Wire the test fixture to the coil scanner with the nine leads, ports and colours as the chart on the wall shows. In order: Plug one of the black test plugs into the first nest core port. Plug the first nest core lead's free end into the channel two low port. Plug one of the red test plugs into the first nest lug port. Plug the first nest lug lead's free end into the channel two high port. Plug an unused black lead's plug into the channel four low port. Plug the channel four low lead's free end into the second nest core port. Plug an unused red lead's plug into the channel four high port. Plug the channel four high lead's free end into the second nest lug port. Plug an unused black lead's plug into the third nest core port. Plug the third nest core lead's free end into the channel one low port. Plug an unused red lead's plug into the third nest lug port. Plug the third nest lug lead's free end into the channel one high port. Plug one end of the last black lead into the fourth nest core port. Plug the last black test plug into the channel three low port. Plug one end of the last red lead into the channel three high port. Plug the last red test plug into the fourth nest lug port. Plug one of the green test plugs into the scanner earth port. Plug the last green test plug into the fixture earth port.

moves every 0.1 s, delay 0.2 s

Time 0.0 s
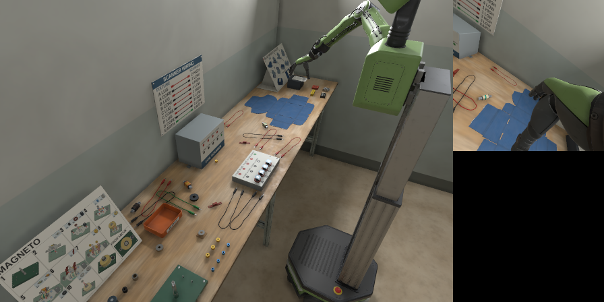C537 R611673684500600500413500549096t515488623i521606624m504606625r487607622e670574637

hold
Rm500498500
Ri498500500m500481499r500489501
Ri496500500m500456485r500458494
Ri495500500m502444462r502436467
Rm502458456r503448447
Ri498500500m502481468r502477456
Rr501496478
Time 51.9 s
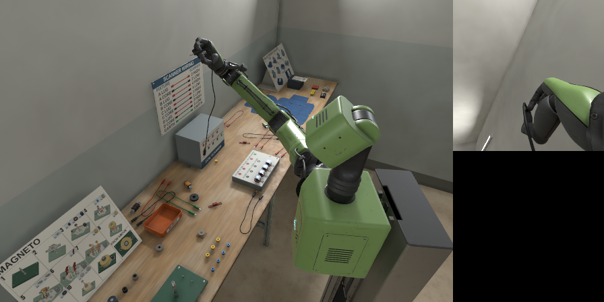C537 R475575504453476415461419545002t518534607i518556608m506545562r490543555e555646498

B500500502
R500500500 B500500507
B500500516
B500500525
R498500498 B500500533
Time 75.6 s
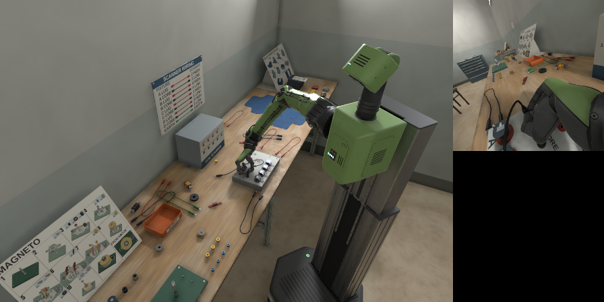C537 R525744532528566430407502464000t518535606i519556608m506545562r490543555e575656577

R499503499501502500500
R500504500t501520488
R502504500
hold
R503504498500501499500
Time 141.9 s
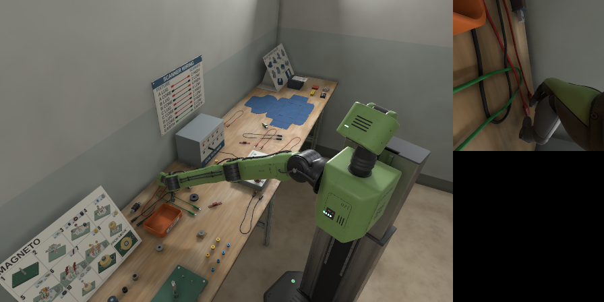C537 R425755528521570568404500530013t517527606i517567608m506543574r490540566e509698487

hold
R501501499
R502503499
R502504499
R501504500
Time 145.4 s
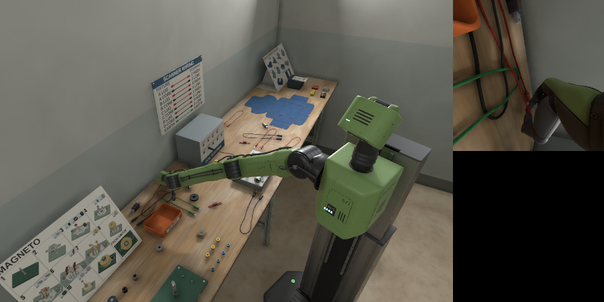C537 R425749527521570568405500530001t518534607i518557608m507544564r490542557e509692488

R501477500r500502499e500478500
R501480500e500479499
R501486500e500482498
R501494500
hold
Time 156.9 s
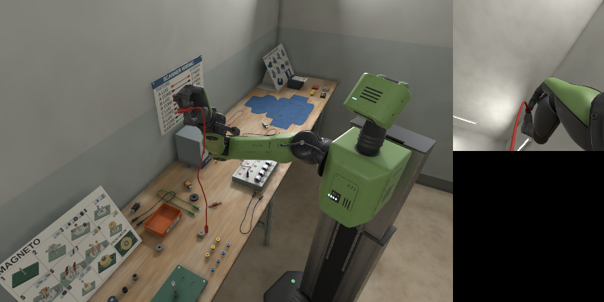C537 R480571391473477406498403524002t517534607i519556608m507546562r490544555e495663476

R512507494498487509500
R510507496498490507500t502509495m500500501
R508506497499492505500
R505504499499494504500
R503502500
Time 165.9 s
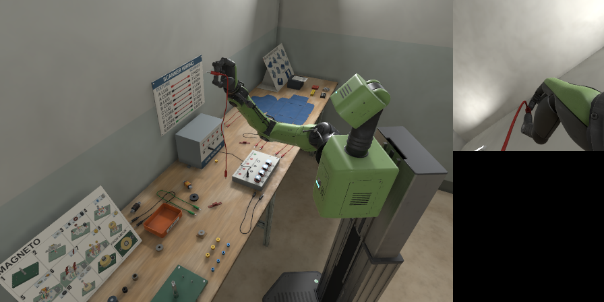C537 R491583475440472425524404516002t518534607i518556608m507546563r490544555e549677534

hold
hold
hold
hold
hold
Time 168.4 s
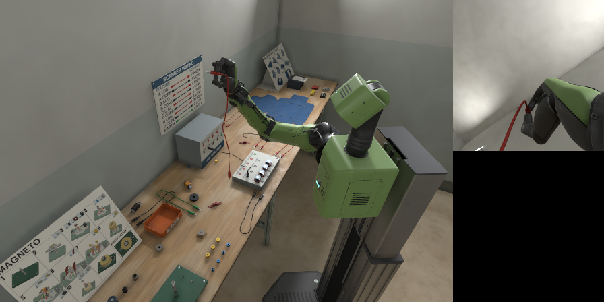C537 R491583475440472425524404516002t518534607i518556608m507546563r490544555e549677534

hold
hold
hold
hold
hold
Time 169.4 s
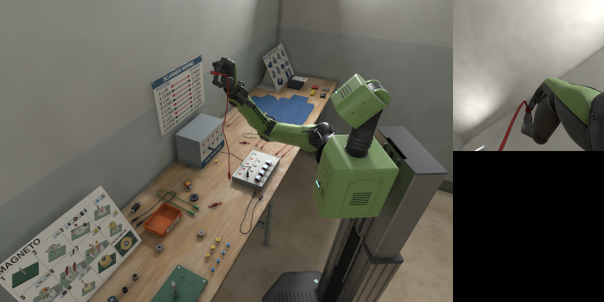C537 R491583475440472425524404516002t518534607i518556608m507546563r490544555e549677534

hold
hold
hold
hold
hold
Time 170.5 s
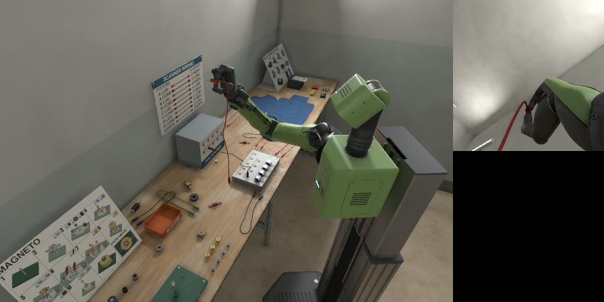C537 R491593472442481421517402511002t518534607i518556608m507546563r490544555e554678536

R503550489509492490500t500512493i502490494
R503550491509492489500t501514492i503488493
R503547495508492489500t502516491i503486491
R503540499507493490500t502518489i503484489
R503534502506494491500t503519488i504483488
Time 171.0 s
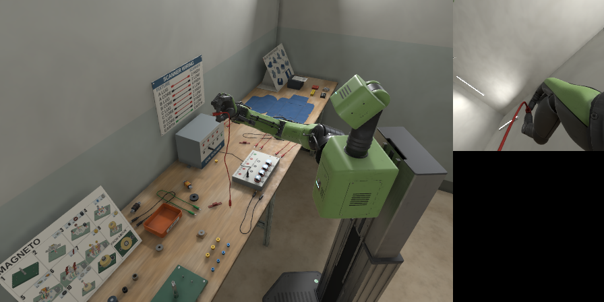C537 R492621466453505412498400496002t517534606i518556608m507546563r490544555e567679541

R502525503505495493500e511492507
R501518504504496495500t503517489i503484489
R502514503503497497500t502515491i503487491
R502513503503497497500t501511494i502490494m500500499
R501511504503497496500t501509495i502492495
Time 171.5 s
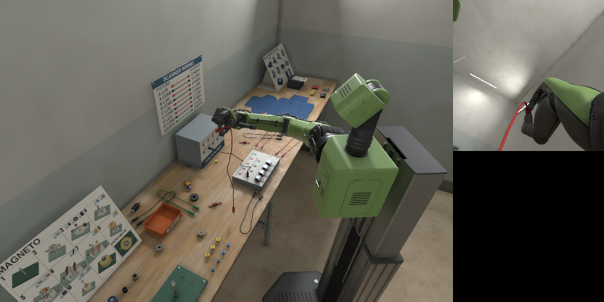C537 R494635468463517409487402487002t517534606i518556608m507546563r490544555e573677544

R500511505502498496500
R501511505502498496500
R501511505503497496500
R502514508503496496500
R502517511504495494500
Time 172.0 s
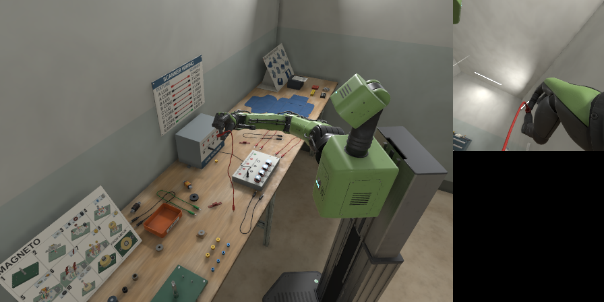C537 R494641470468523408481404482002t517534606i519556608m507546562r490544555e576674546

R503522516505494492500e508486506
R505527522506493489500
R507530528506493487500t501510495i501491495m500500501
R509534533507493485500t502512493i502489493
R510533535507493484500t502514492i502488492
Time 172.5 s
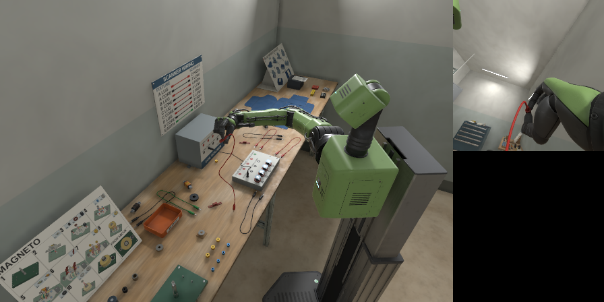C537 R497655481484536408467410471002t517534606i519556608m507546562r490544555e579666549

R511533536507495483500t502515491i500486490
R511533536508497482500t503516491i497485490
R512533535508498482500t504518489i502482487
R511533533507500482500
R510534532508502483500
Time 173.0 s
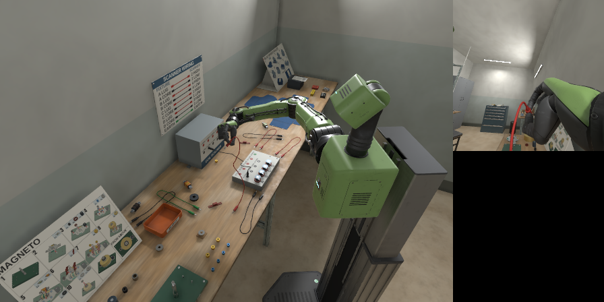C537 R503674501505549413444429457001t516535606i520557609m507546563r490544555e582655552

R509535531508504483500t505518489i503482487
R509535529509505484500
R509536527510506485500
R508537525511506485500
R507537524512507486500
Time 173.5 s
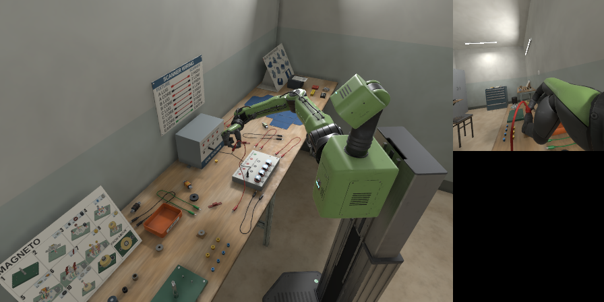C537 R509694518515558420422457454002t518534607i518557608m507546563r490544555e581647552

R507537523512507487500
R507538523513508488500
R507538522513509489500
R507539519511511491500
R505538515509513493500
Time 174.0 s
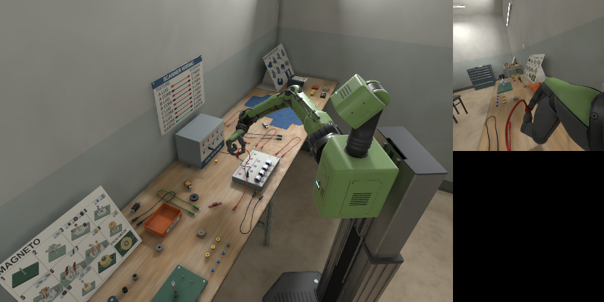C537 R513715531519571432409487461002t519534607i518557608m507546563r490544555e577644552

R504533510506514496500
R502527505504514498500
R501520501502511499500t502517489i504484489
R501514500501508500500t502518489
R500507500500505500500
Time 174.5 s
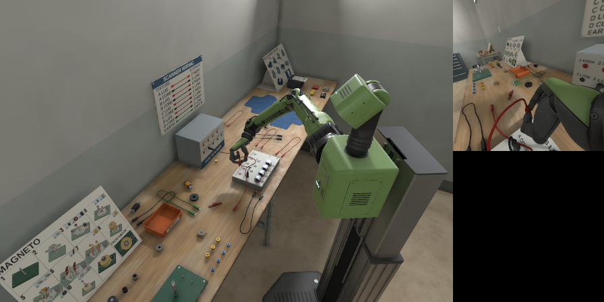C537 R515732536509576435402497483002t519534607i518557608m507546563r490544555e582649552

R499502500500502500500t501513492i503488492m500500499
Rt500509495i502492495
hold
R500500499
R501502500499502501500m500500501
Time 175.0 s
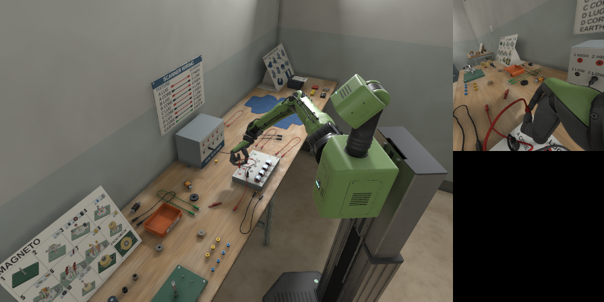C537 R515734536506576435401497487002t518534606i519557608m507546562r490544555e584651552

R502504500499504501500
R502506501498505500500
R501506501498505500500
R501506501498505500500
R501505500498505501500
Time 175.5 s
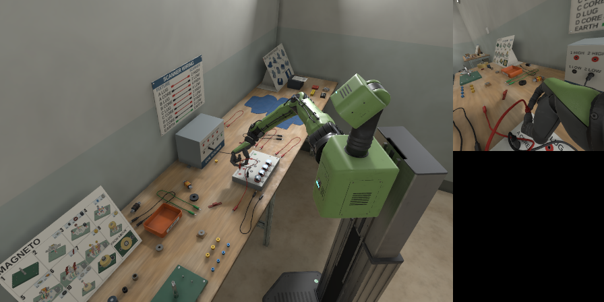C537 R515736536501574433400496494002t518534606i519557608m507546563r490544555e587654552

R501505500499505501500
R501505500500504500500
R501506500500504500500
R500507500500504500500
R500505500500503500500
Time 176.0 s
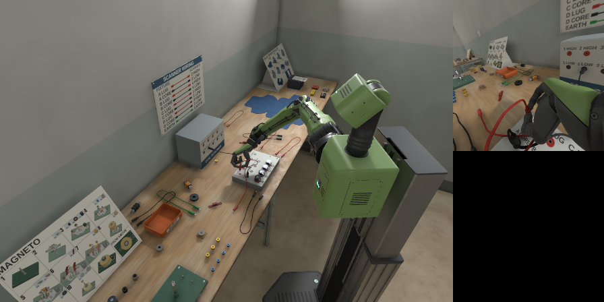C537 R515739537495573432400496503002t518534606i519557608m507546563r490544555e591657552

R500503499500502500500
R500503499
R500503500500501500500
R500502500500502500500
R500501500
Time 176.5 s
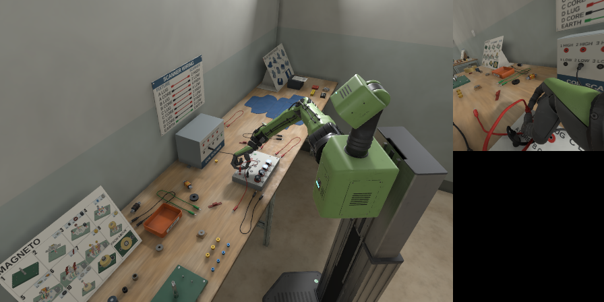C537 R515741537493573432400496506002t518534606i519557608m507546563r490544555e592660551

hold
hold
R499502500501501500500
hold
R500501501i501490495
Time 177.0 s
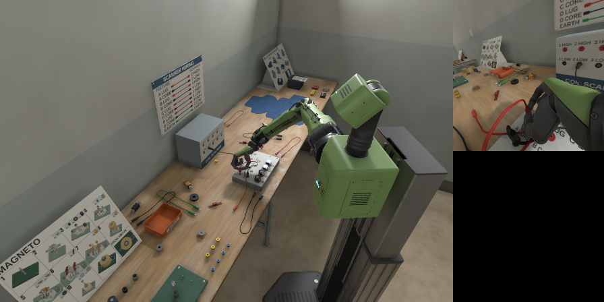C537 R515742537491573432400496508002t518534606i519557608m507546563r490544555e593660551

hold
hold
hold
hold
R500503500500502500500
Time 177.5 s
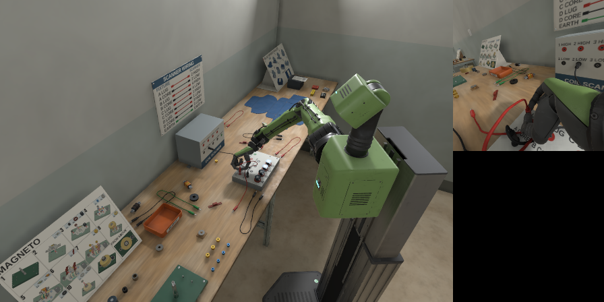C537 R515742537491573433400496509002t518534607i519556608m507546563r490544555e593660551

R500505499500503500500
R501505499500503500500t500511495i502490494
R501505500t501513494i503488493
R500504500500502500500t501515492i503486491
R501504500t501517490i503485490
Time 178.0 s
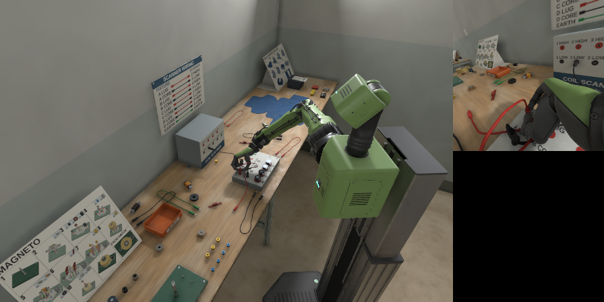C537 R515744537488573433401495512002t518534607i518556608m507546563r490544555e594662551

Rt502519489i504483489
R502504499500501500500t502520488i504482488
R501504498500502500500
R500504497500502500500
R500504498500502501500
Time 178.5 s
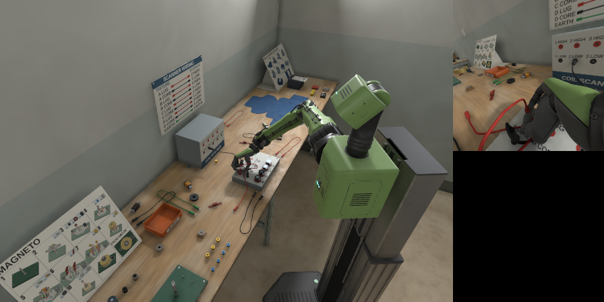C537 R515745537487573433401495515002t519534606i519556608m507546563r490544555e595663551

R499504499500502501500
hold
R500503500500501500500
R501504501500501499500
R502504500
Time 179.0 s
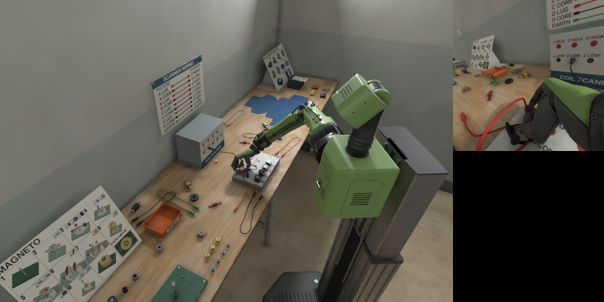C537 R515746537484573434402494518002t519534606i519556608m507546563r490544555e596664550

R502504499
R502505498499501500500
R501505498
R501505498499502500500
R500506498
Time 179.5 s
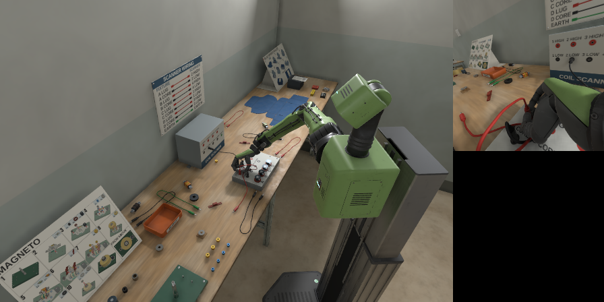C537 R515746537484573434402495519002t520534606i519556608m507546563r490544555e596664550

hold
hold
hold
R500501498500498500500t499518490i503484489m500499501r500499501
R500498498500496499500t498510496i501493495m500499505r500498504
R500497498t497499499i499504499m500499508r500498506
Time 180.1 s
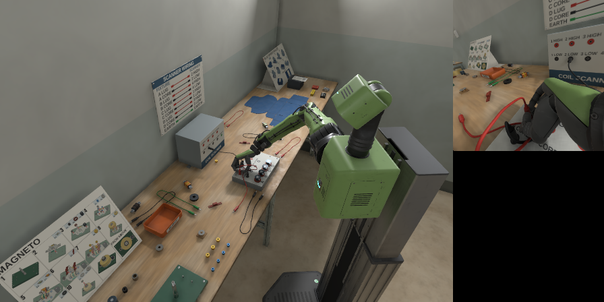C537 R515746537483573433402495520002t520534606i519556608m507546563r490544555e596665550

Rt497495501i499508500m499501507r500497508
Rt498494501i499510501m499499507r500498507
Rt499495501i499506501m500499504r500499505
Rt500499500m500499503
R501500500i500499500
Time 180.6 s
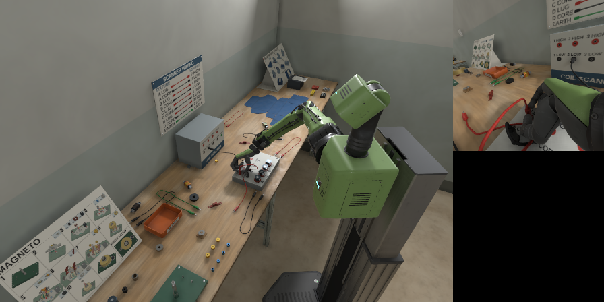C537 R515745537486573433401496516010t517529607i518564608m506544573r490540565e595663551

R501499502t500499500i500501500
R502492509498498500500
R503484518497496500500
R503476529497495500500
R504469536498494501500
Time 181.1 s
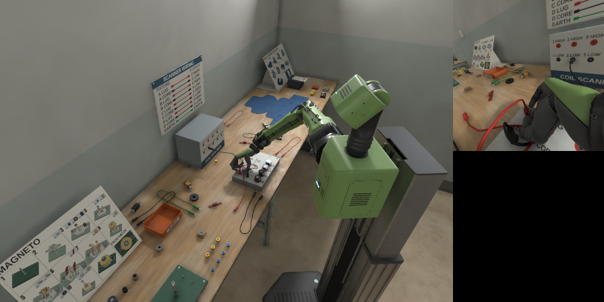C537 R516743539487571431401496514012t517528607i517566608m506544574r490540566e594662551

R500466537503493503500
R494466533509492504500
R488472525513492506500
R484478519515492507500
R483481514515492508500
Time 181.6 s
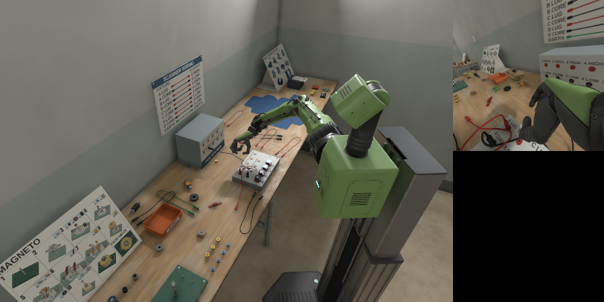C537 R515727558493576435400491501013t517528607i517566608m506544574r490540566e586653552

R483481510515491508500
R482481506515490508500
R482481503514489507500
R483482499513488507500
R484482497512488508500
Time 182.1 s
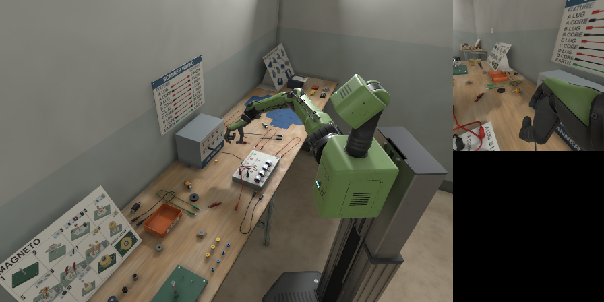C537 R505717565490590457405479479013t517528607i517566608m506544574r490540566e579645552

R484483494512487508500
R485484492512487507500
R486485490511486506500
R488487487510485506500
R488489486509485507500
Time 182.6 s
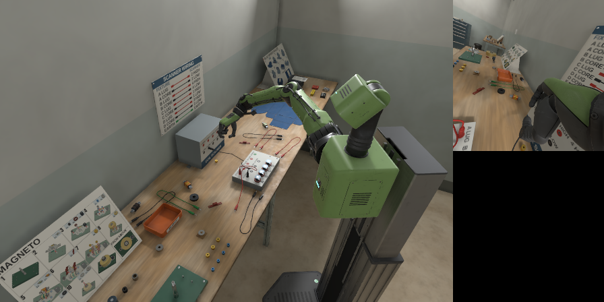C537 R496708563485596475416474451013t517528607i517566608m506544574r490540566e573637551

R489489485508484507500
R490490483508484506500
R491490482508484506500
R492491480508484506500
R494492479508483506500
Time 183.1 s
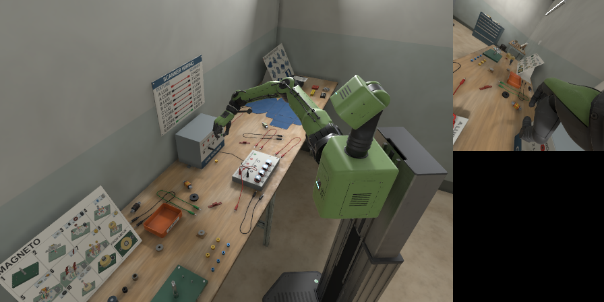C537 R490702555479597486438476425013t517528607i517566608m506544574r490540566e567631548

R495494478507483506500
R496494478506483506500
R497495477505483506500
R498496476505483506500
R499496476505483506500
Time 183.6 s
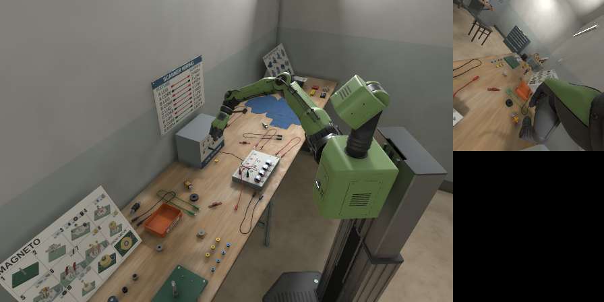C537 R486698544471595491469482407013t517528607i517566608m506544574r490540566e563625546

R501497476504482505500
R502497475504482505500
R502498474503482506500
R504498474503482506500
R505498474502482505500
